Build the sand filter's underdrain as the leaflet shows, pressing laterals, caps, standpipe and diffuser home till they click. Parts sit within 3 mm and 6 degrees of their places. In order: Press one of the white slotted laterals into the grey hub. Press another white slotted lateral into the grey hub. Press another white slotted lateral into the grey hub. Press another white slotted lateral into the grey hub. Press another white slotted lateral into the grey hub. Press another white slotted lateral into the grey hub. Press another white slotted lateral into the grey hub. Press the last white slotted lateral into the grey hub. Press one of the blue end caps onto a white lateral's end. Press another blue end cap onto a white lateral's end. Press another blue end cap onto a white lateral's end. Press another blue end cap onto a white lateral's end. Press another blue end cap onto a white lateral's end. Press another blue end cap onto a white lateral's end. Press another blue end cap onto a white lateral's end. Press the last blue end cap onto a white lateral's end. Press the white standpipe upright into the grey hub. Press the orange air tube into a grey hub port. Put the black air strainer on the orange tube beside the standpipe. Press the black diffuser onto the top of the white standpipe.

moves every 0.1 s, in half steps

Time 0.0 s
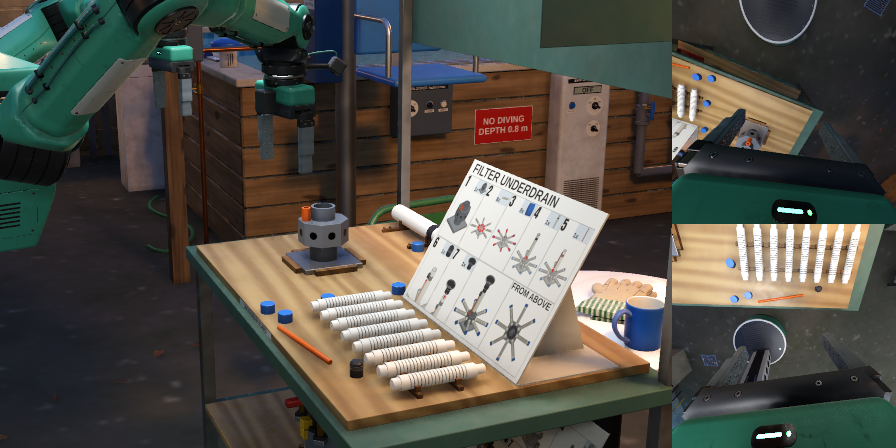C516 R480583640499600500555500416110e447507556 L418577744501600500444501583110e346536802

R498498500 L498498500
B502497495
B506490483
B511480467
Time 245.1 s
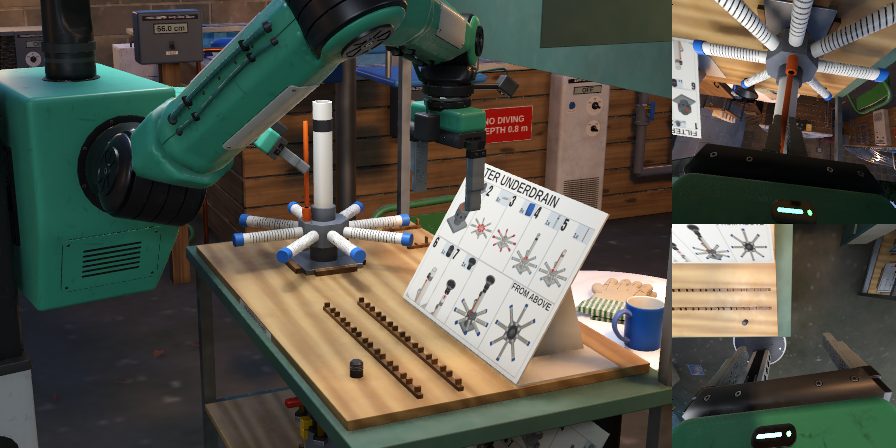C516 R538583585499600500552500415110e502508501 L484609756574563525468500595009e351574759

hold
L499498498
hold
L499494498
L499492498
L499490498
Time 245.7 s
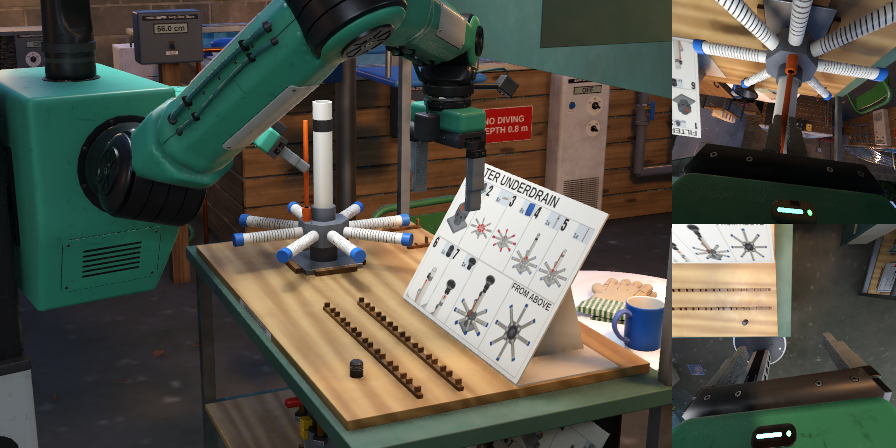C516 R538583585499600500552500415110e502508501 L484609756574563525468500595009e352574759

L499492498
L499494498
hold
L498500501
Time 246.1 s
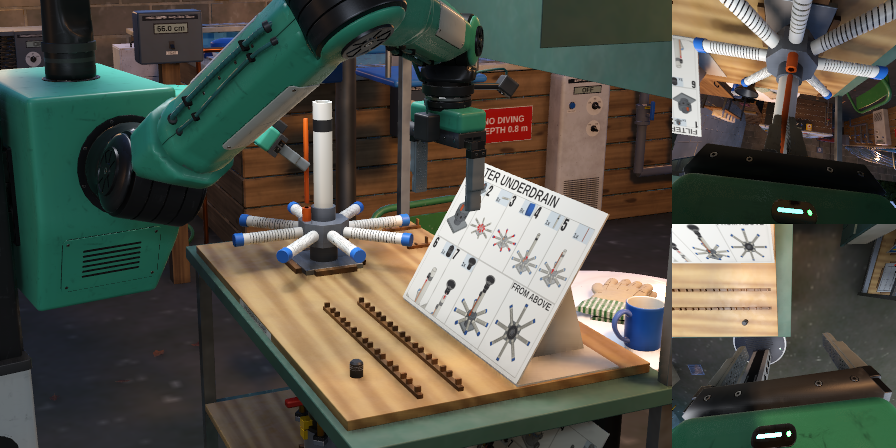C516 R538583585499600500552500415110e502508501 L484608756574563525468500595009e352574759

L498506501
L499510498
L498512497
L499516498
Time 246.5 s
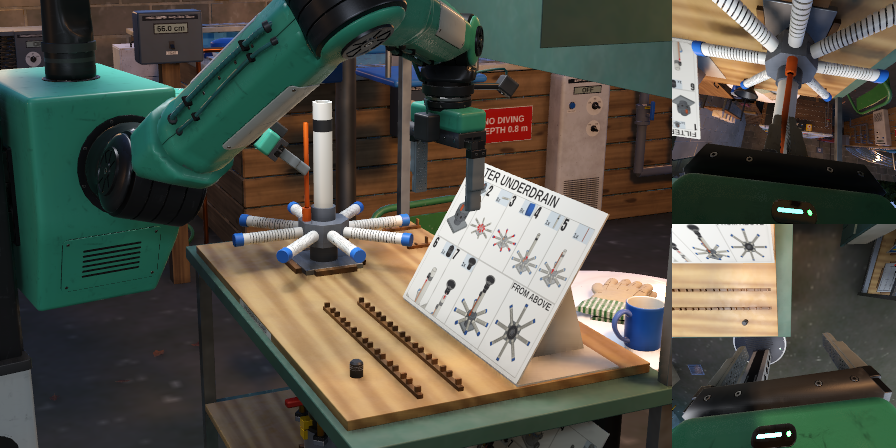C516 R538583585499600500552500415110e502508501 L484611757574563525468500595009e352574759

L497520499
L499524498
L499522498
L499516498
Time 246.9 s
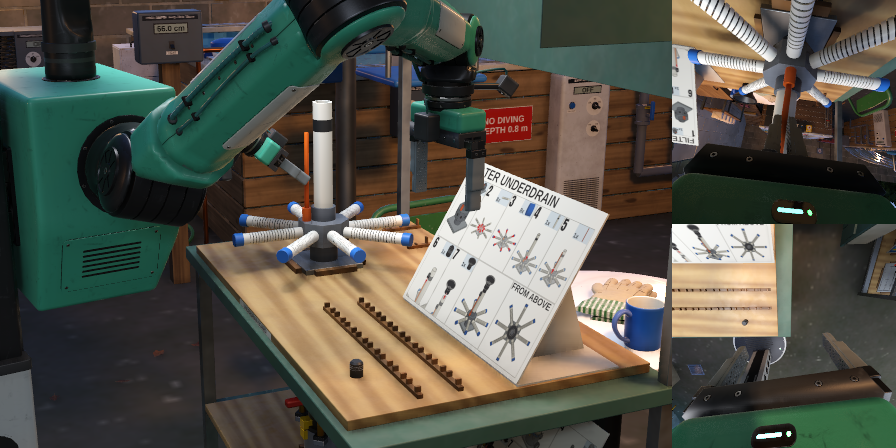C516 R538583585499600500552500415110e502508501 L484616757574563525468500595009e352575759

L499506498
L499500498
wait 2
L499502498
L499506498
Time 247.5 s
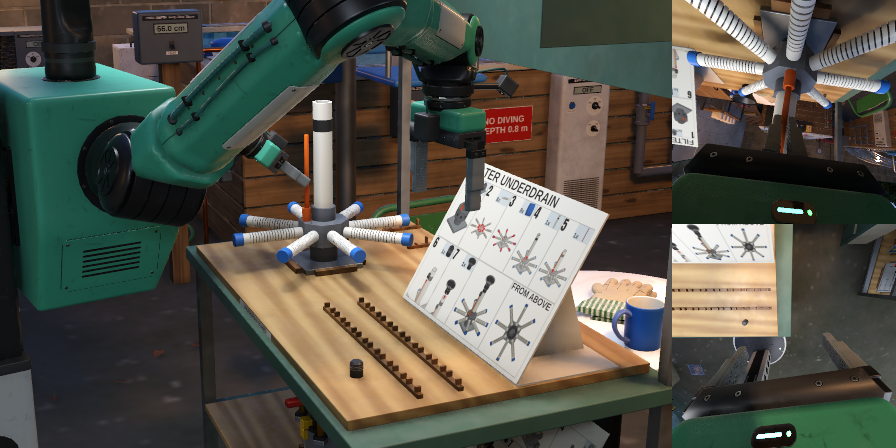C516 R538583584499600500552500415110e502508501 L484617757574563525468500595009e352576759

L499506498
L499504498
hold
hold
L500502500498500501513
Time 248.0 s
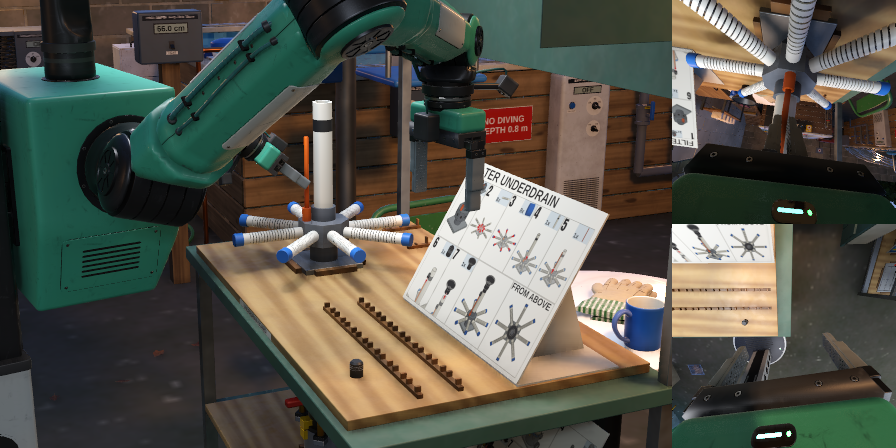C516 R538583584499600500552500415110e502508501 L484617756574563525468500595009e352576759

hold
L499502498
hold
L492494495
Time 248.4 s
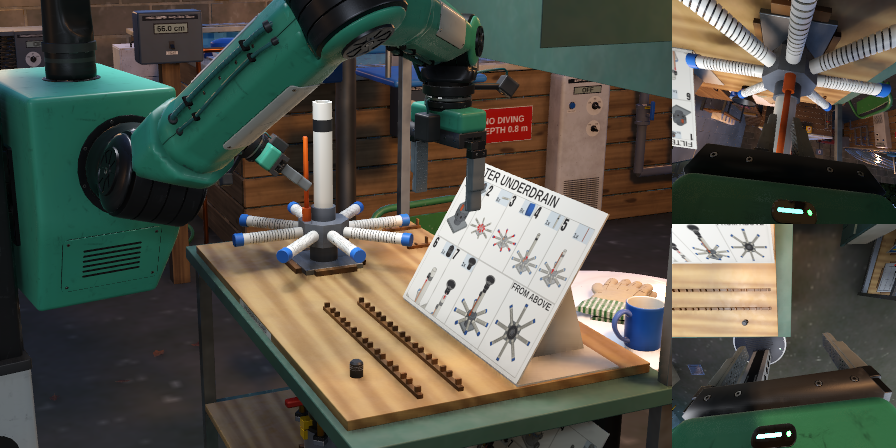C516 R538583585499600500552500415110e502508501 L484618757574563525468500595022e352576759

L487486494
L477478486501502502500
L468472473499504503500
L472474449495510508500
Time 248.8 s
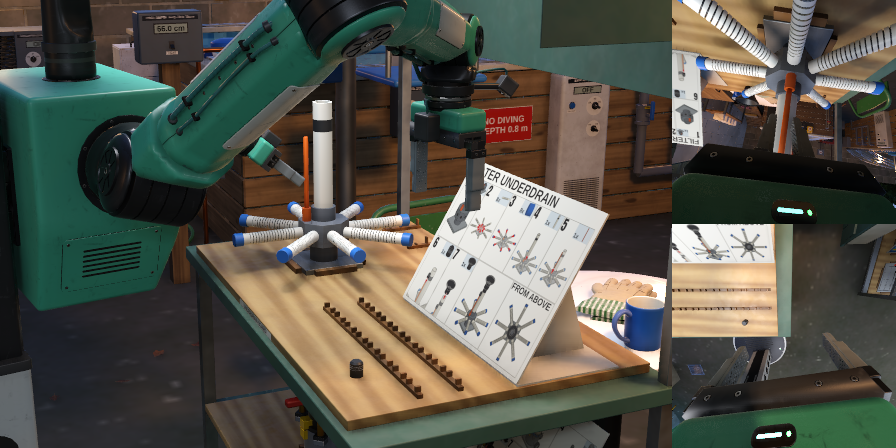C516 R538583585499600500552500415110e502508501 L480614754573564524469500595022e348574758

L485482422493516514500e512490504
L498494394490524521500e543496511
L507502374487530525500e565500515
L512510364490534525514e585506517
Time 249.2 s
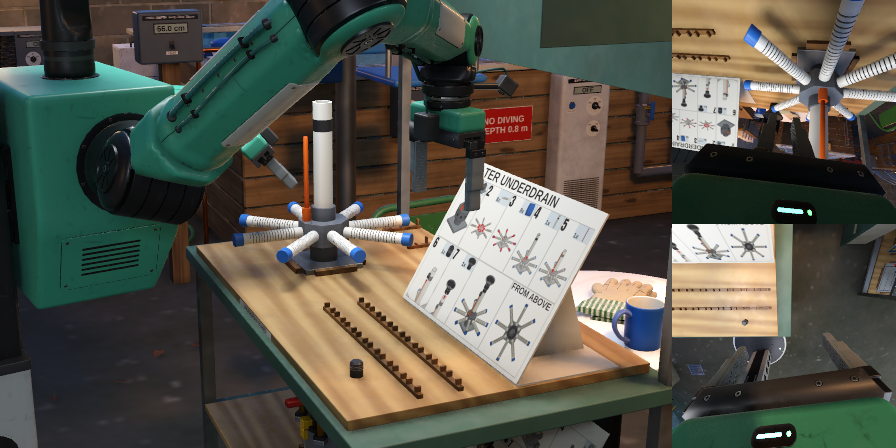C516 R538583584499600500552500415110e503508501 L478613733566575507485504599022e355573759

L517518365495536522500
L521530367498536518500
L526538371501536513500
L530544373505538511500
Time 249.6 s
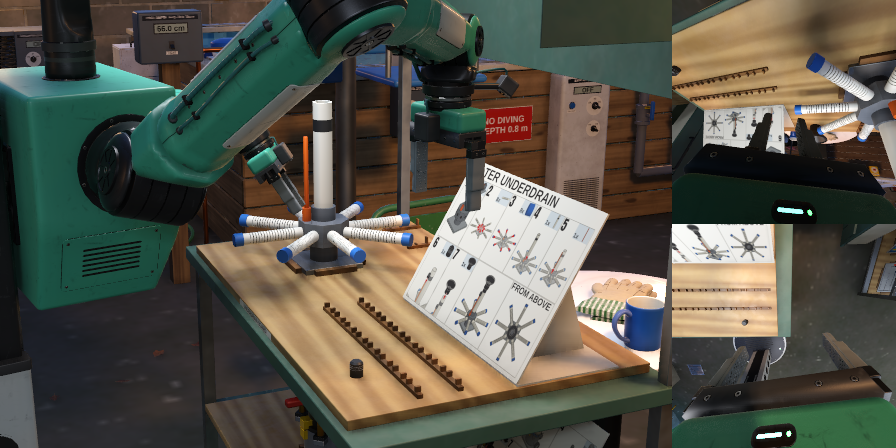C516 R538583584499600500552500415110e502508501 L483619704554583490511504599036e377577761

L532546377505538508500e623526487
L533546378505534504500
L531546378504532500500
L528548377503530498500
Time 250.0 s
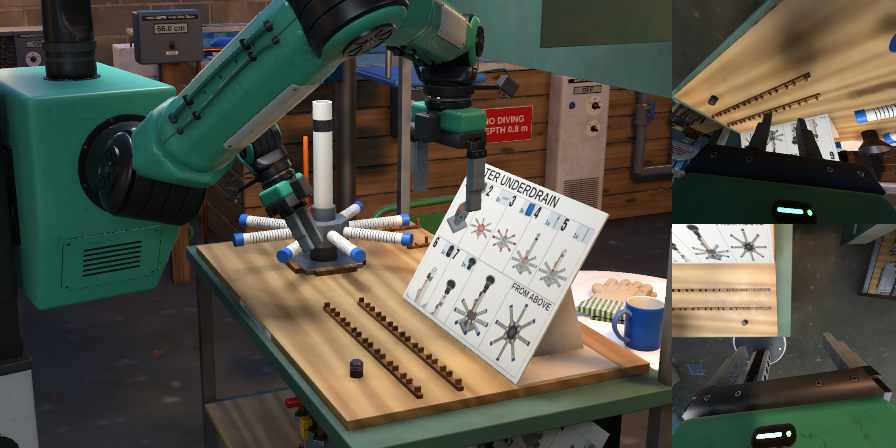C516 R538583584499600500552500415110e502508501 L491630678547586480537501593036e403584757

L528546377500528496500
L525544377498524494500
L525542377497522492500
L523540378495520492500
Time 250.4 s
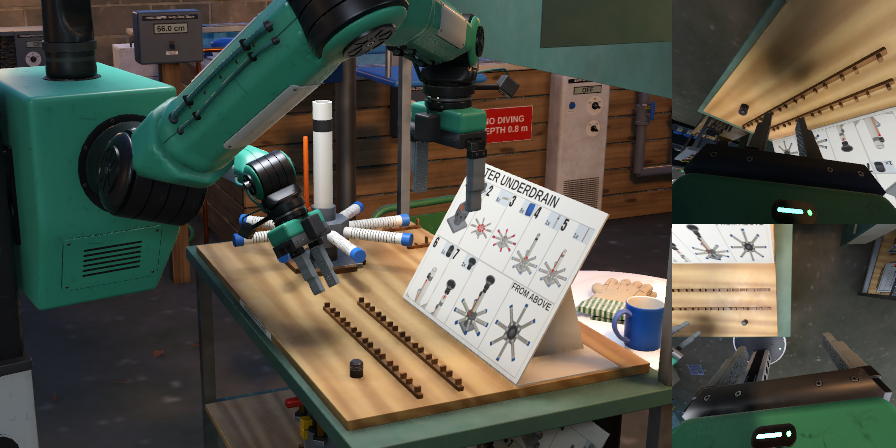C516 R538583584499600500552500415110e502508501 L497640651545584471554500584036e424595746

L521540382493520490500
L518536395495516492500
L514526415493512493500
L509518437494510494500
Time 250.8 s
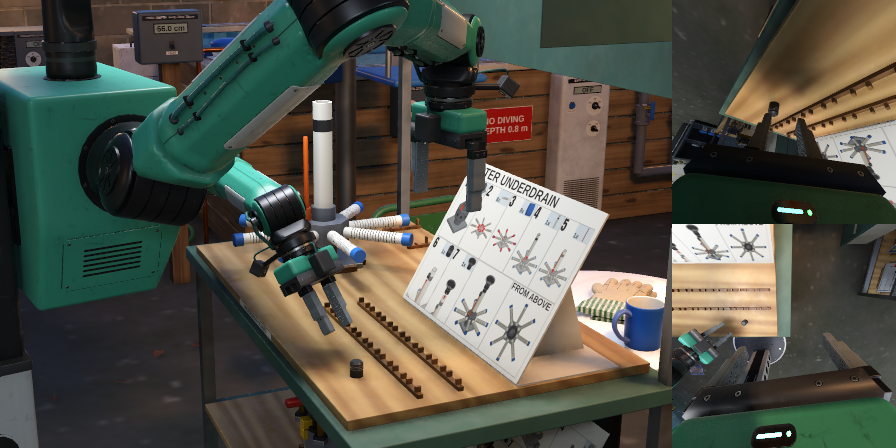C516 R539583584499600500552500415110e502508501 L502648628546580462564500577036e437604732

L506512461
L502506482498502497500
L498500494
hold
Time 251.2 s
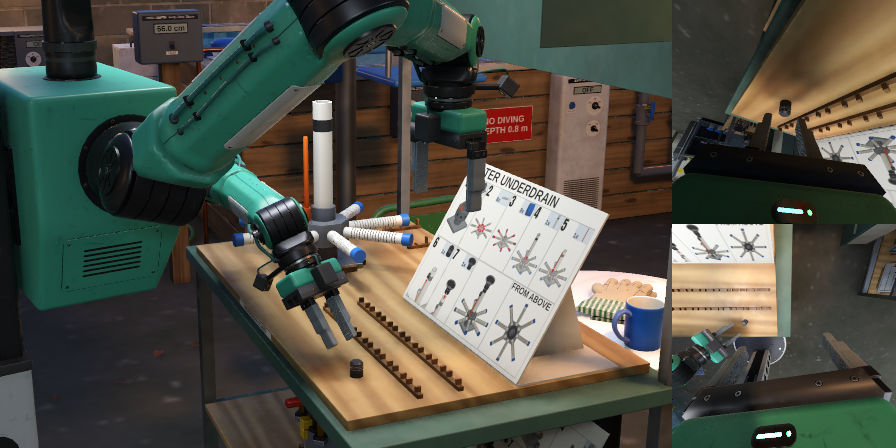C516 R538583584499600500552500415110e502508501 L503650622546579460566500575036e439607729

hold
hold
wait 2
L495500503
hold
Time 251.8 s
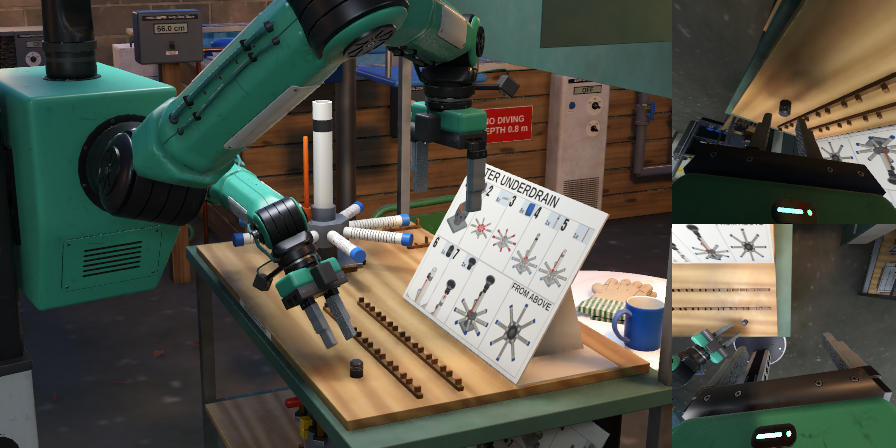C516 R538583584499600500552500415110e502508501 L502650622546579459566500575036e439607729

hold
L497498502
hold
L498498501
L502502496
L507508493
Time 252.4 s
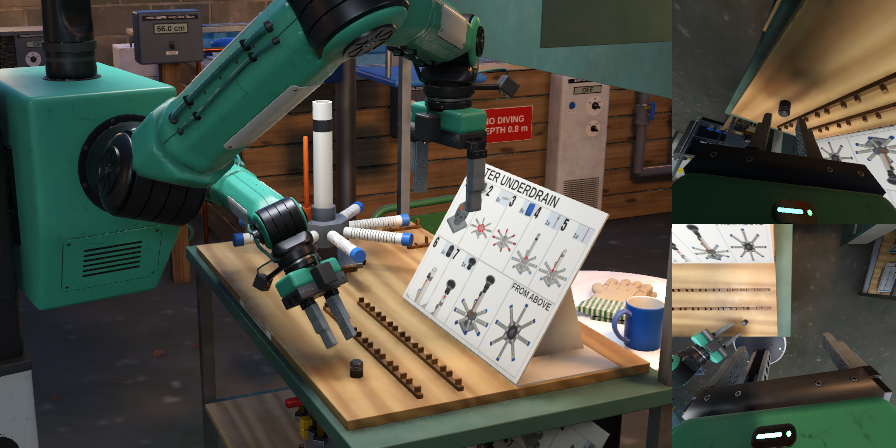C516 R538583584499600500552500415110e502508501 L503650622546579459566500575036e439607729

L513518487
L518526484
L519530481
L518528484
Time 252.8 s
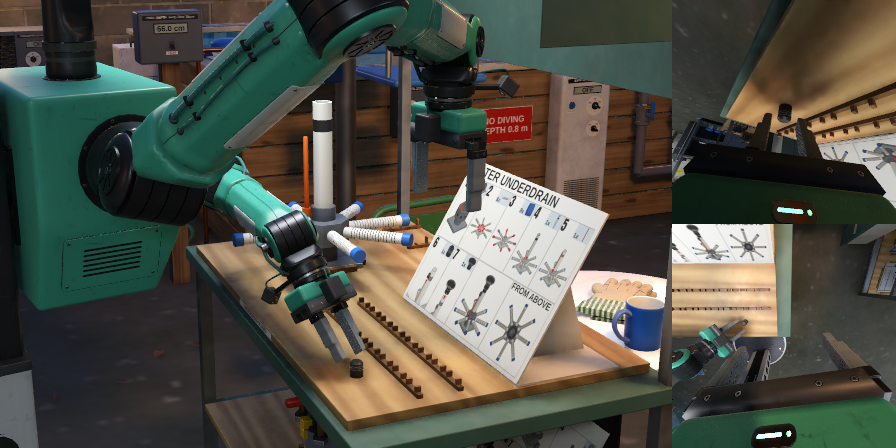C516 R538583584499600500552500415110e502508501 L507655619546579459566500575036e441610725

L511522488
L506514494500500500500
L501506497
hold
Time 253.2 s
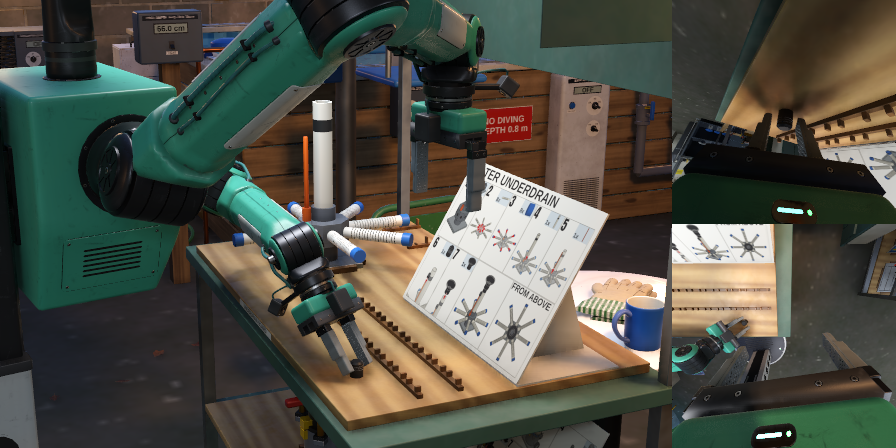C516 R538583584499600500552500415110e502508501 L509659617546579459566500575036e443611722

hold
L498498501500500500464
hold
hold
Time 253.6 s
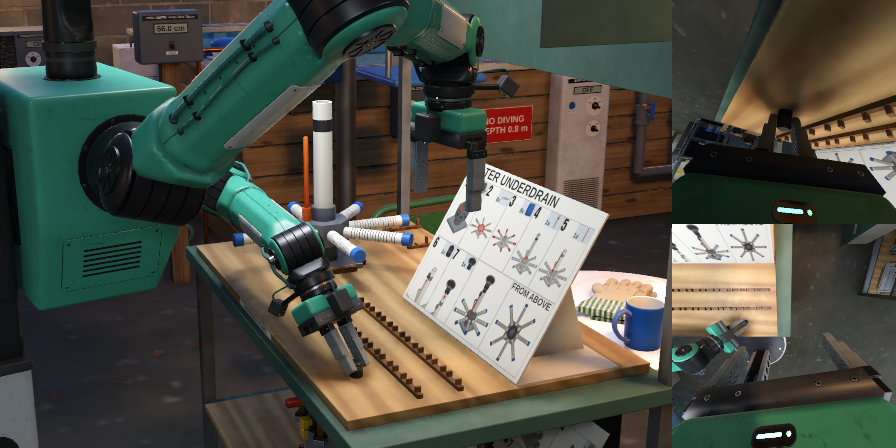C516 R538583584499600500552500415110e502508501 L509659617546579459566500575021e443611722

hold
hold
hold
L497488499
L497474502
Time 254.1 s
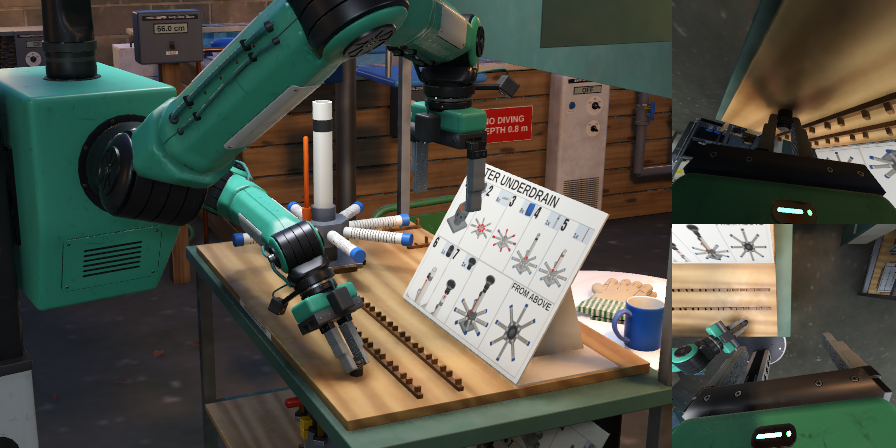C516 R538583584499600500552500415110e502508501 L509658617546579459566500575021e443611722

L495452508500498500500
L494436516501496502500
L487428542504488502500
L478426569503480505500
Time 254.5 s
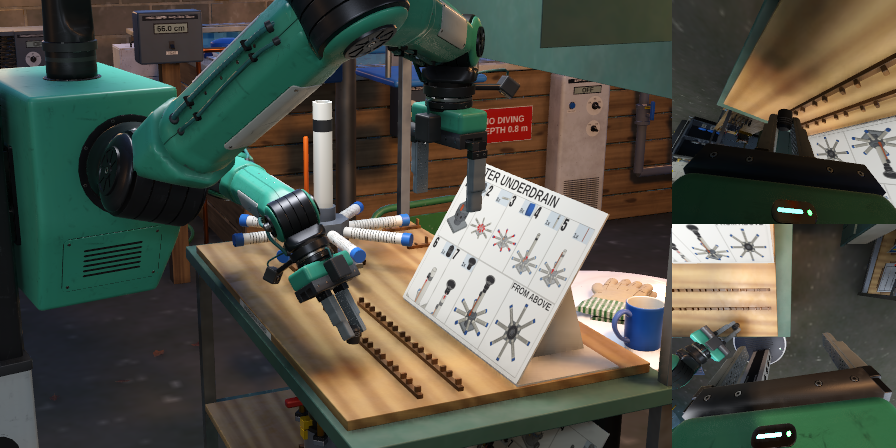C516 R539583584499600500552501415110e502508501 L507644623548580464561500579021e444604726

L473422591504474507500
L471418602505472508500e460446559
L468418606505470508500e451450560
L470420608503470508500e444446560
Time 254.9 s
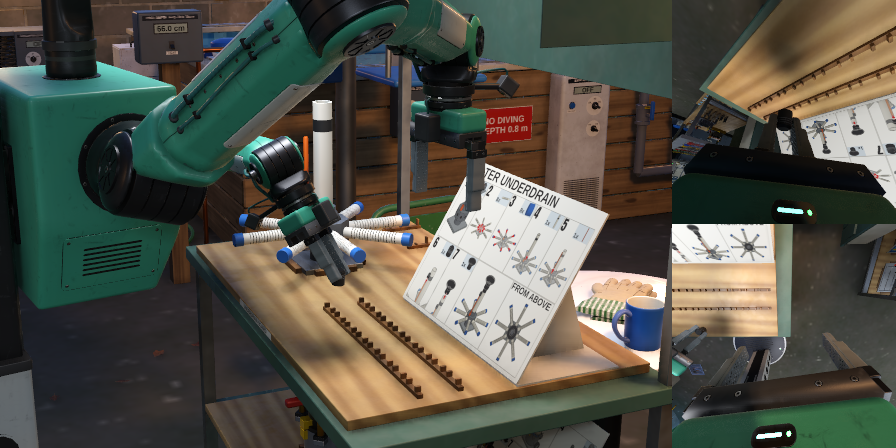C516 R538583584499600500552500415110e502508501 L502629642549583475545500589021e435593739

L470422612502472506500
L470426612499474506500
L471428614498474504500
L471430617499474503500
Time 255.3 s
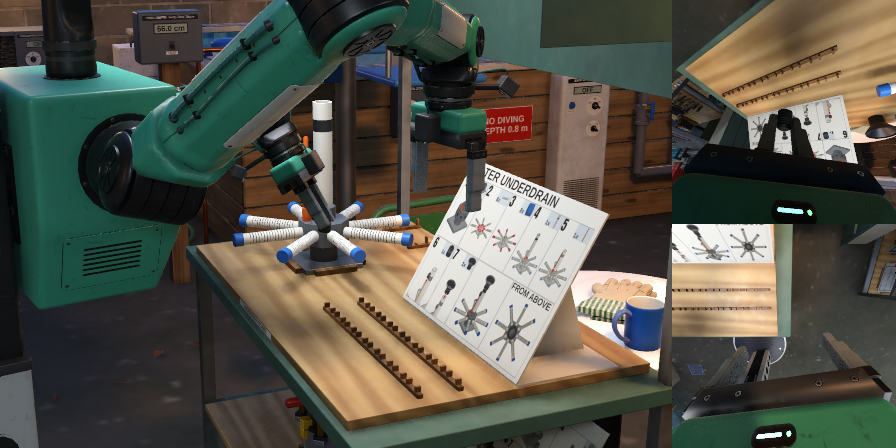C516 R538583584499600500552500415110e502508501 L496612669550585485524502597021e419581751

L472432618498476501500
L474434619496478500500
L475438621496478498500
L477442622498476497500
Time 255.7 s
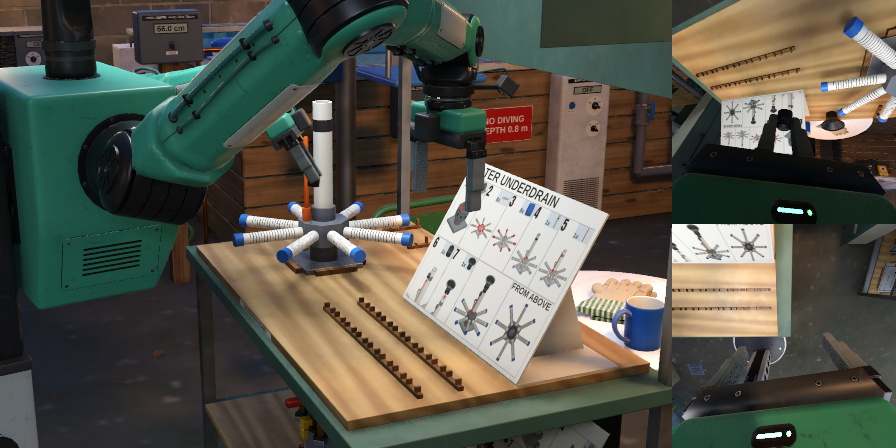C516 R538583584499600500552500415110e502508501 L490598695553585492508505600021e397574760

L478446624500476496500
L480450625500476496500
L483456628502476496500
L485460631504474495500
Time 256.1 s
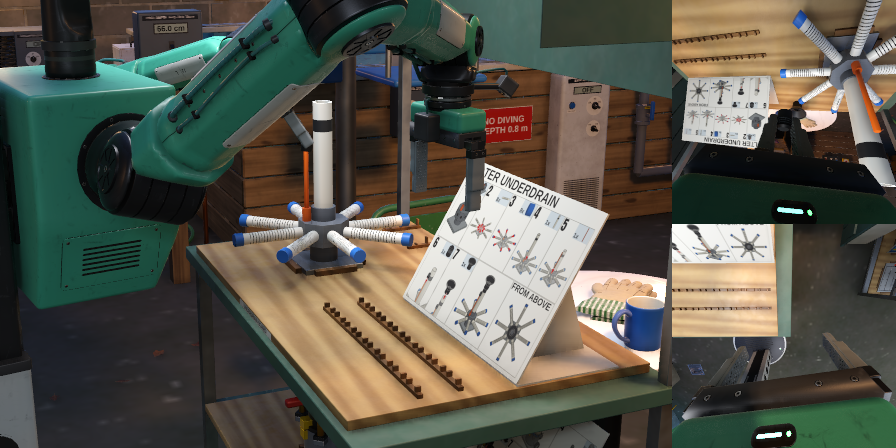C516 R538583584499600500552500415110e502508501 L487589719556583500492505600021e379570762

L486466630506474494500
L489470626507476493500
L491476611507478493500e467488497
L492484591507482496500
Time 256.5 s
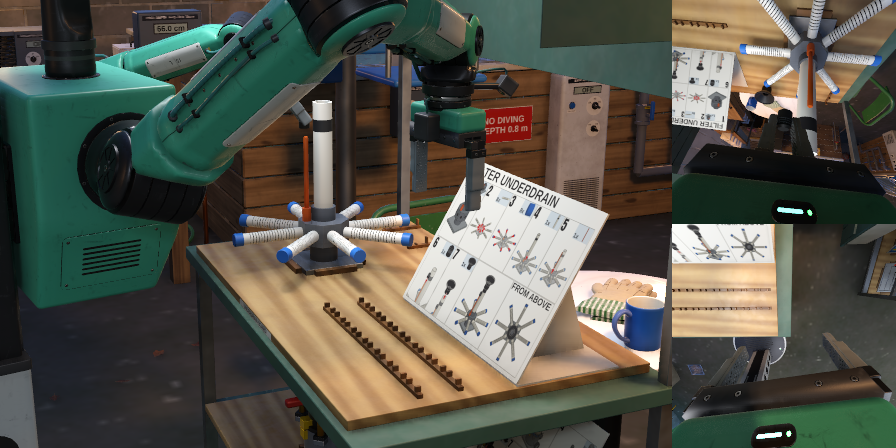C516 R538583585499600500552500415110e502507501 L485582749558580515473501596021e368568762

L494490561505488497500
L498494537503492498500
L499496520
L498496508502496499500
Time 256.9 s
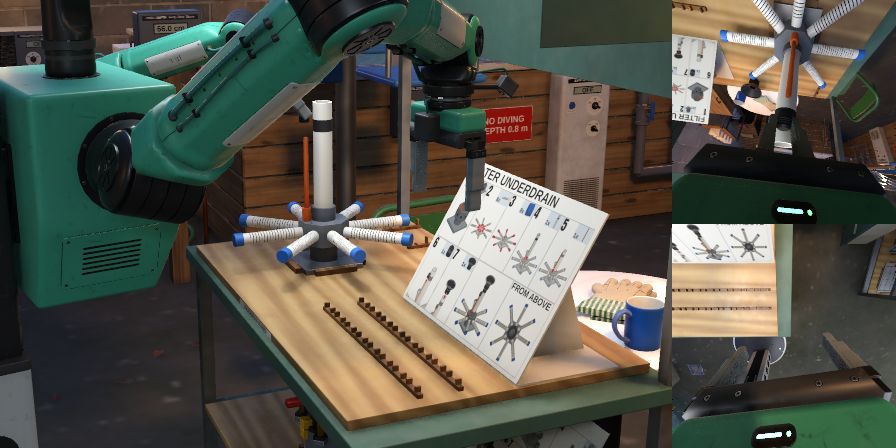C516 R538583585499600500552500415110e503507501 L484581756558579519468500595021e366568761

L498500501
L497502499500500500500
L497502499
L499502498
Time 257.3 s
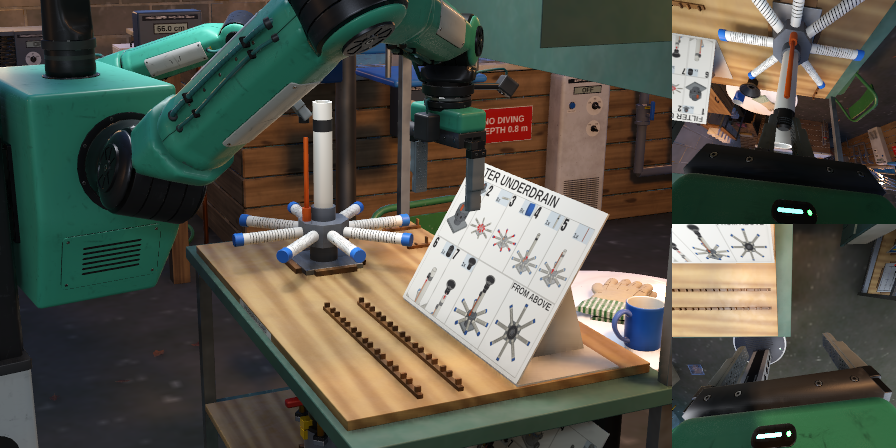C516 R538583584499600500552500415110e503507501 L484582757558579520468500595021e365568761

hold
hold
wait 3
L498496497
L497496495
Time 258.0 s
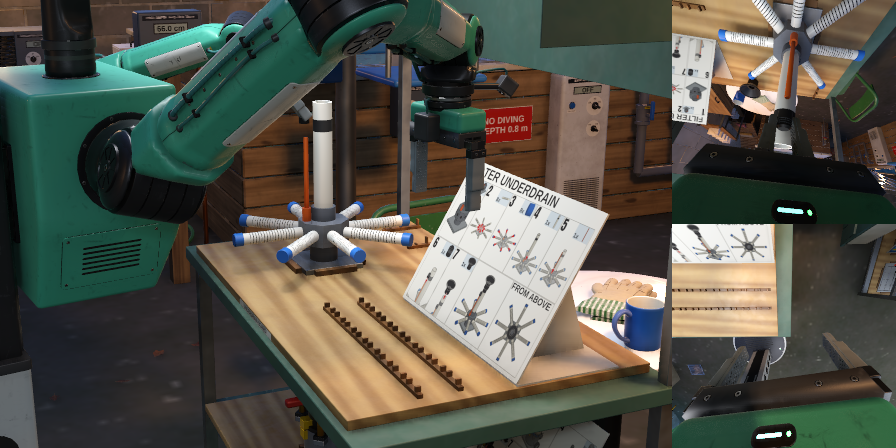C516 R538583585499600500552500415110e503507501 L484582756558579520468500595021e365568761

hold
hold
hold
L500508500
L500520500
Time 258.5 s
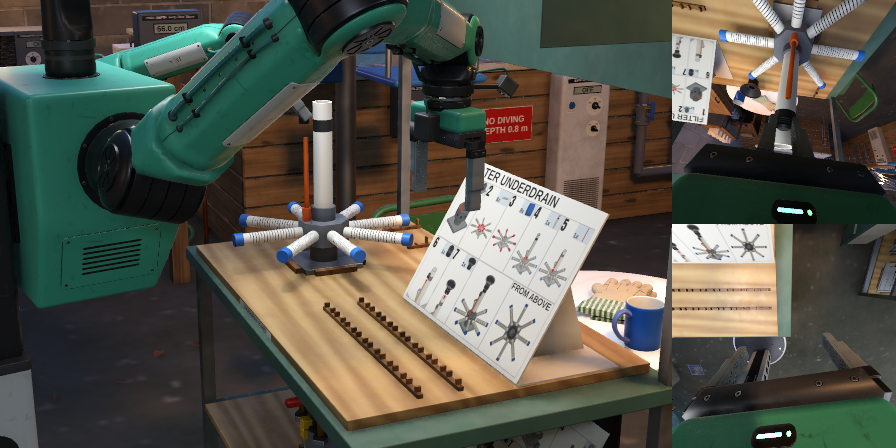C516 R538583584499600500552500415110e503507501 L484582756558579520468500595021e365568761

L500524500
L500522500499500498500
L500518500
L499514498
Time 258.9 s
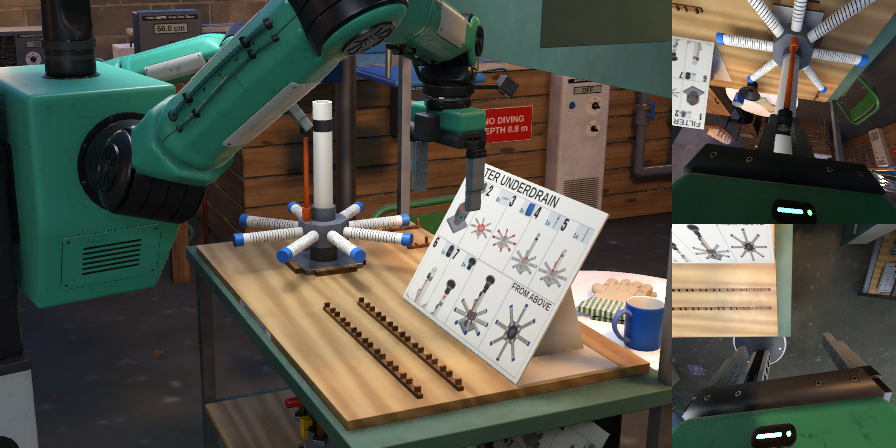C516 R538583585499600500552500415110e503507501 L485588757559579519468501595021e364570761

L499512498
L499512498
L499512498
L499514498
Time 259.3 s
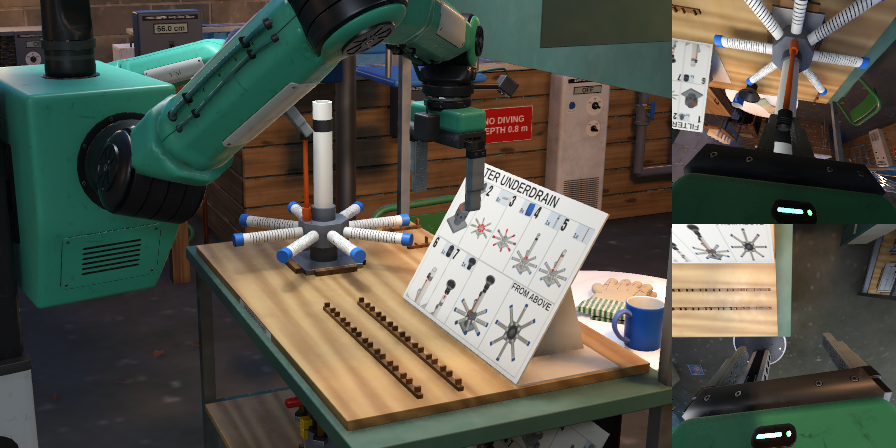C516 R538583584499600500552500415110e503507501 L485591757559579519468501595021e364570761

L499508498
L499504498
hold
L498500497
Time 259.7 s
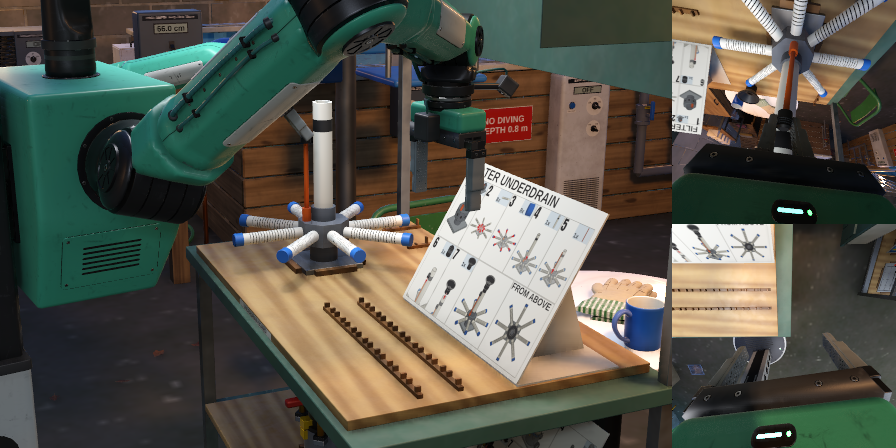C516 R538583584499600500552500415110e503507501 L485592757559579519468501595021e364571761

hold
hold
L497500499500500500512
hold
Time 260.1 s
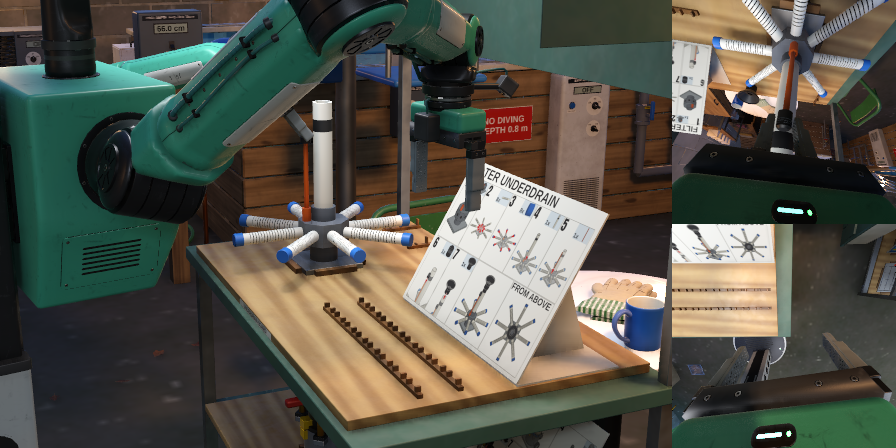C516 R538583584499600500552500415110e503507501 L485592757559578519468501595026e363571761

hold
hold
L499496498
L492488495
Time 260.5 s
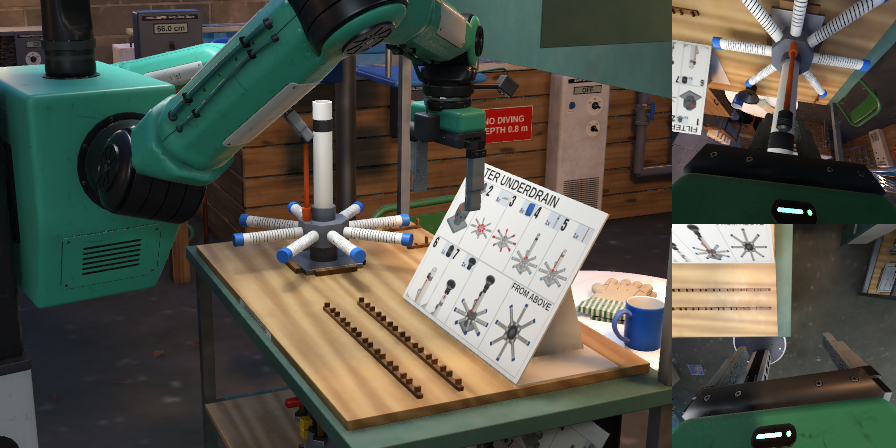C516 R538583584499600500552500415110e503507501 L485592757559579519468501595033e363571761

L487478494
L480460491
L483444492
L504434500499498503500
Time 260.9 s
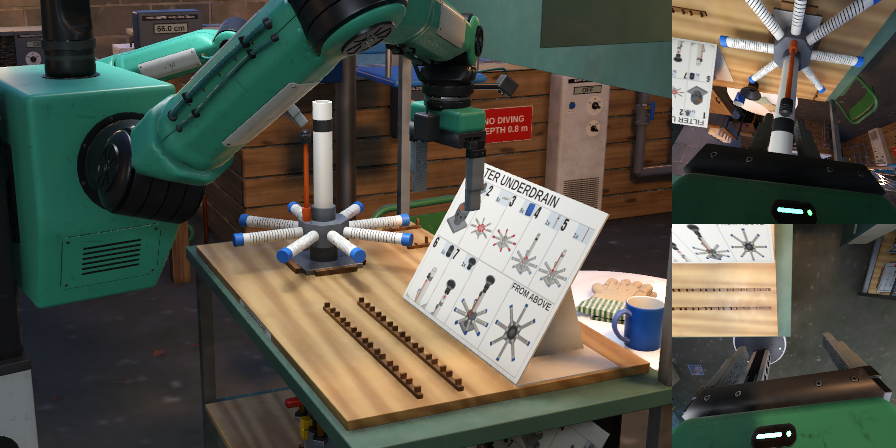C516 R538583585499600500552500415110e503507501 L482585755559578519468501595033e362569761

L533426507496498505500
L562422508496498505500
L580424510496496505540e610464500
L593446504500494504540
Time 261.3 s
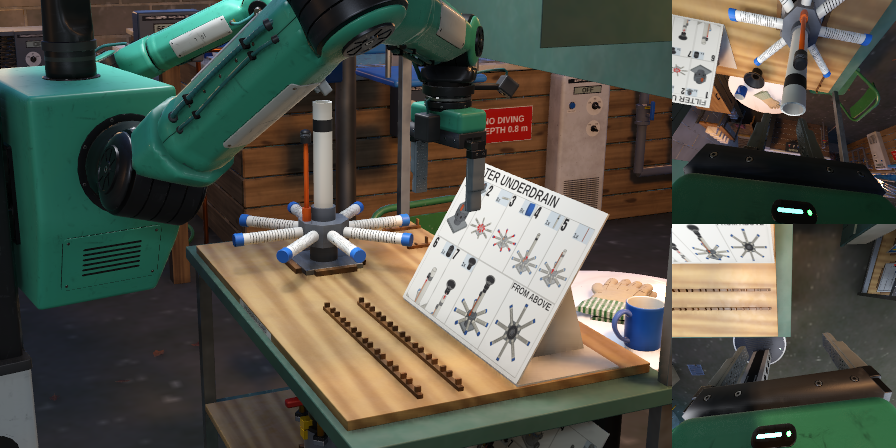C516 R538583585499600500552500415110e502508501 L496567758555581518465502594049e380563762

L600474497505492504540
L609512489508490502540
L612542485512488500536
L604570480510488501500
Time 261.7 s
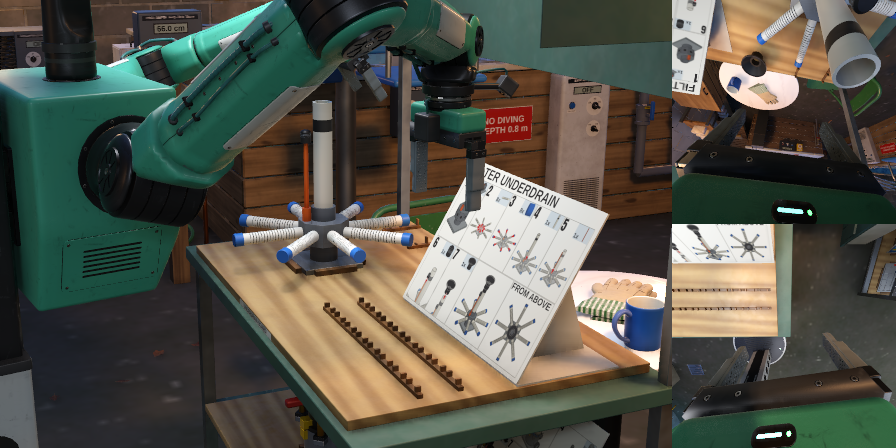C516 R538583584499600500552500415110e502508501 L517570756552582525460497591110e404560758

L593586478506490501500
L583598477501490502500
L576606477499492503500
L571610478498492504500
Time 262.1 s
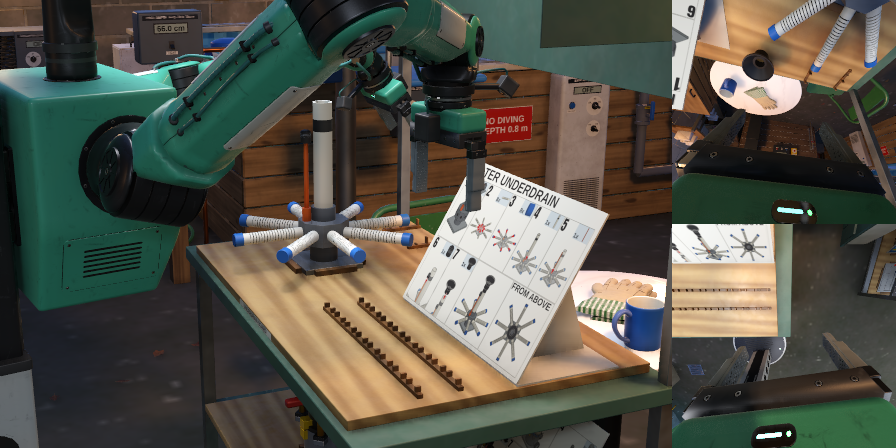C516 R538583584499600500552500415110e502508501 L539593751547583530453495588110e421567752

L567614478495492503500
L561618477495492503500
L557618478495494503500
L555614479493494504500
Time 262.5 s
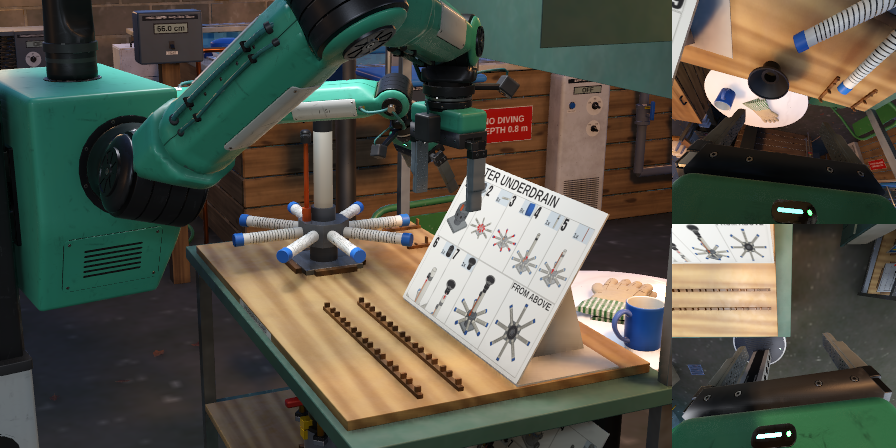C516 R538583584499600500552500415110e502508501 L551615747543586529449497586110e435576743

L552608481492494503500
L543594482494494502500
L533574486496496500500
L521548491498498501500
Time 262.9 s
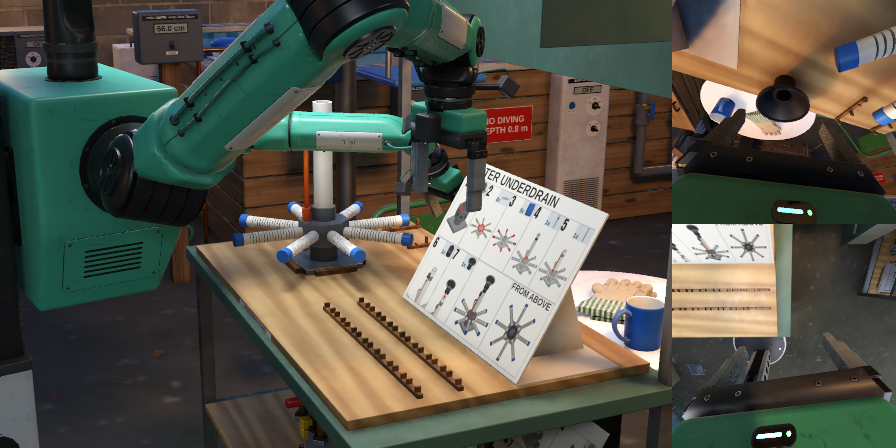C516 R539583584499600500552500415110e502508501 L562636742539588526445500584110e446584732

L509530496498498501500
L502512499
hold
hold
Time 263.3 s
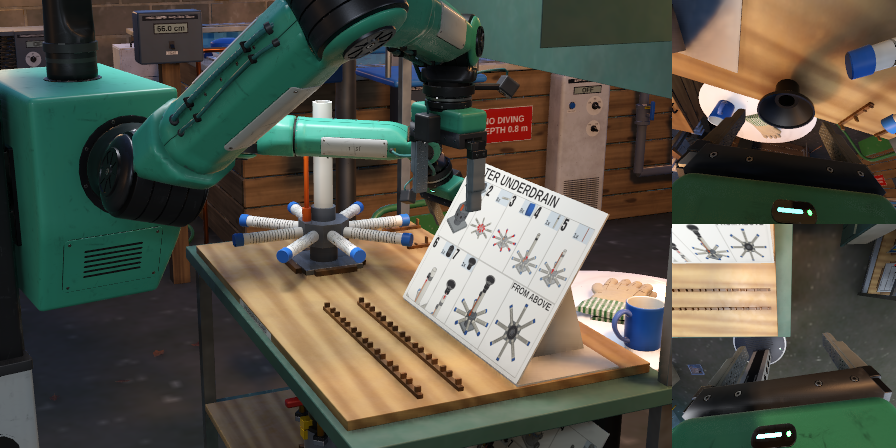C516 R538583584499600500552500415110e502508501 L563639742539588526444500583110e449585729

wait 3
L497500502
hold
L497498502
hold
hold
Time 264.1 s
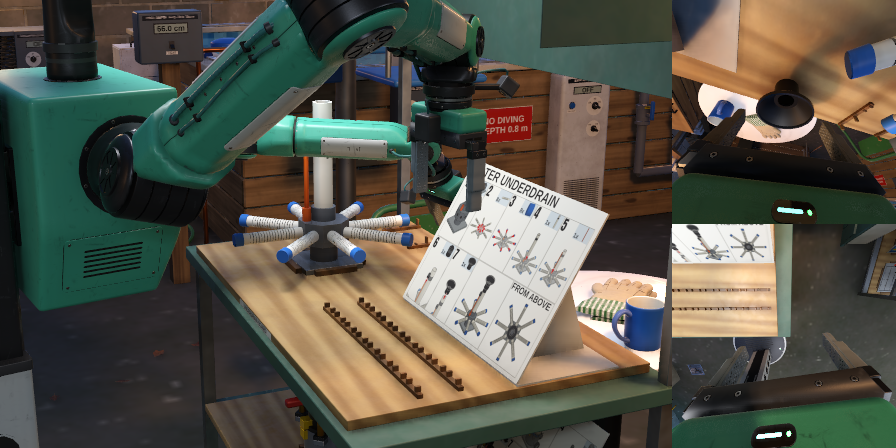C516 R538583584499600500552500415110e502508501 L564639743539588526444500583110e449585729

L500506504
L507516510
L513532516
L518540517
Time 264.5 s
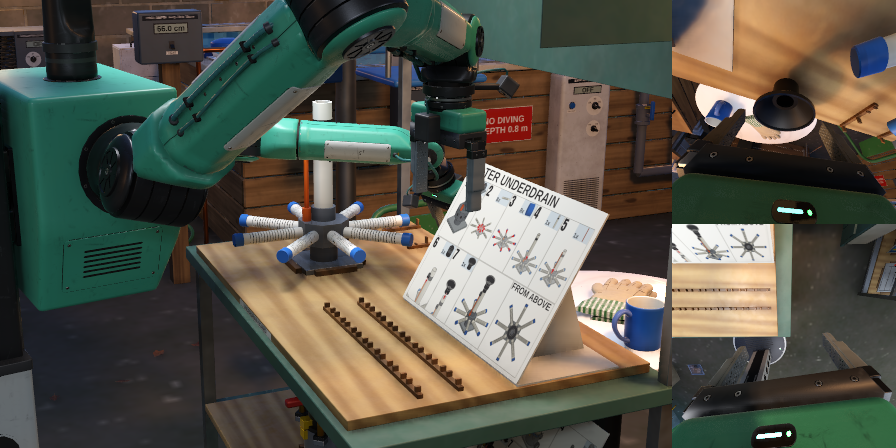C516 R538583584499600500552500415110e502508501 L565641744539588526444500583110e451587726

L513536513
L507522507
L502510503
hold
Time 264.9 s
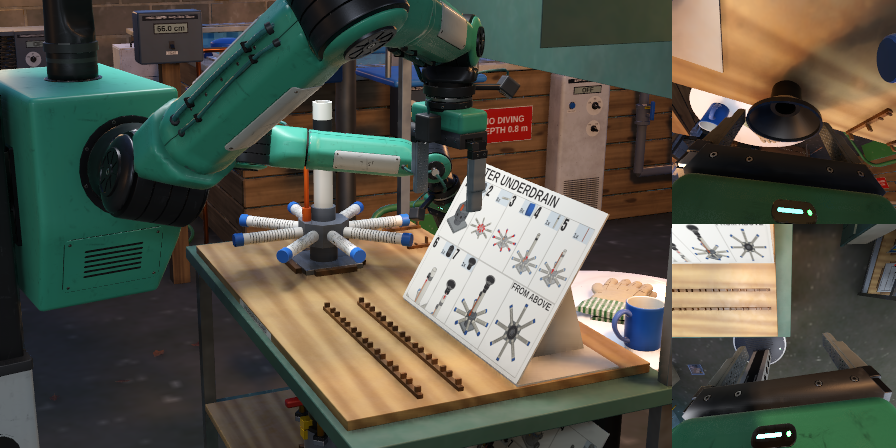C516 R539583584499600500552500415110e502508501 L568649747538589526444500583110e455589720

hold
L497496502502500499460
L497498502500500500460
L496498500500500500460
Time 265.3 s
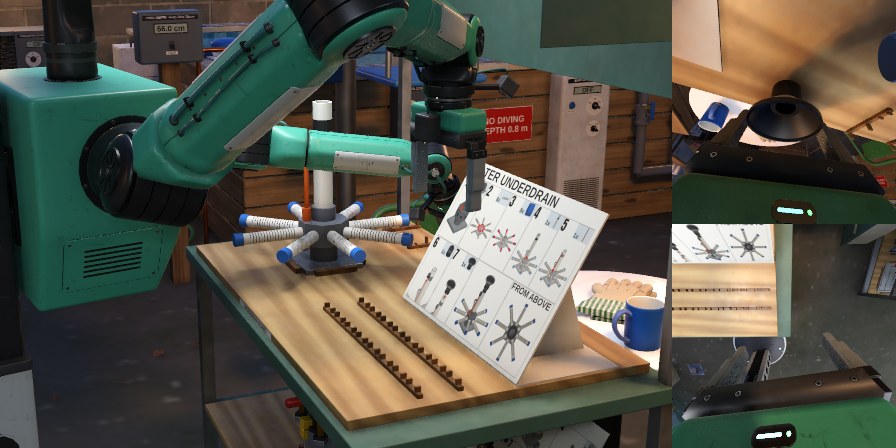C516 R538583584499600500552500415110e502508501 L569649747539588526444500583097e455589720

L494498499500500500490
L494498499500500500490
L496498500499500498490
hold
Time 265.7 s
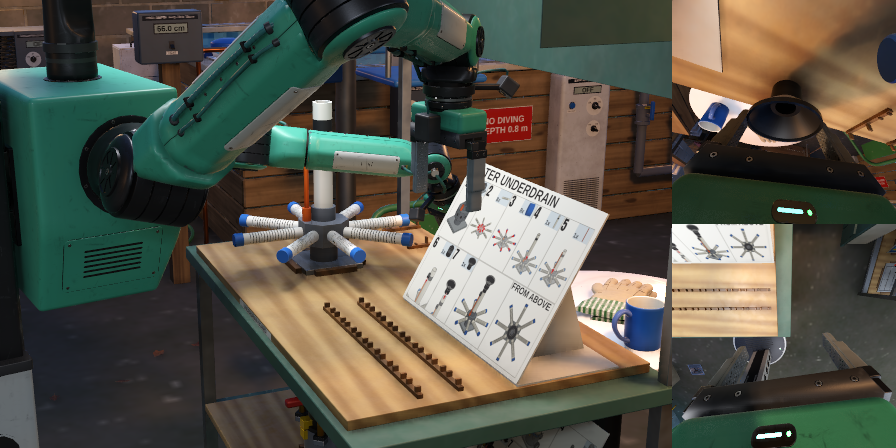C516 R538583584499600500552500415110e502508501 L568649747539588526444500583097e455589721

L497498499500500500500
L497498499
hold
hold
